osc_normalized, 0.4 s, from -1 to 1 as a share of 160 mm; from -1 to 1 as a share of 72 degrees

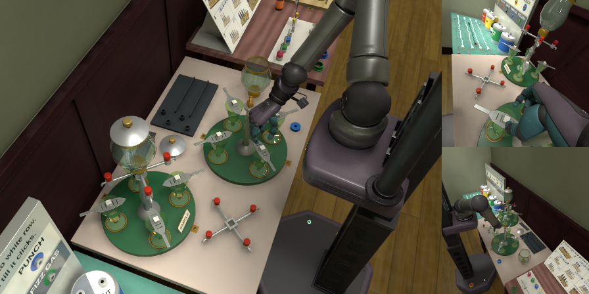R 312 -21 204, -17 15 -97, 64 77 0, 19, tips 15 23 124, 15 71 126, 6 43 74, -10 40 66, -22 39 60. Base. Camera 70 818 1335, 25 -53 -81, -89 -45 2

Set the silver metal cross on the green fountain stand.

[0.011, -0.015, -0.004, 0.002, 0.001, 0.000, 0.60, 0.000, 0.000, 0.000, 0.000, 0.000, 0.000, 0.000, 0.000, 0.000, 0.000, 0.000, 0.000, 0.000, 0.000, 0.000, -0.059, 0.077, 0.000]
